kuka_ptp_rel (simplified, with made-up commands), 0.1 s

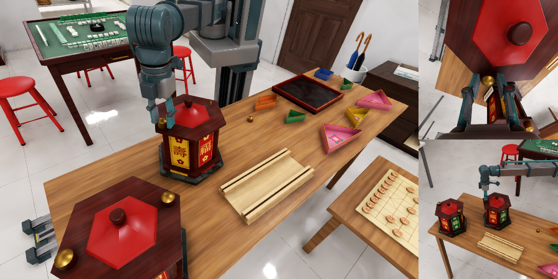R joints -57 99 195 194 0 -99 -168, 502 705 221, 0 0 -100, -72 70 0, 35. Torso joints 605. Base. Camera 574 1157 577, -31 -65 -69, -92 39 5

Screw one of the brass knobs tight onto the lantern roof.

PTP_REL {A1 0.00, A2 0.00, A3 0.0, A4 0.0, A5 -0.01, A6 0.00, A7 3.36}
GRIP(0.3)
